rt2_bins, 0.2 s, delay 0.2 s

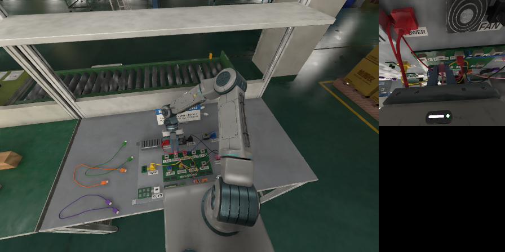R 400 154 67, -62 -1 -79, 2 -100 0, 16. Base. Camera -2 138 802, 60 -10 -79, -16 -99 0

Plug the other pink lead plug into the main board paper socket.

0 128 128 125 128 132 128 254 128 128 128
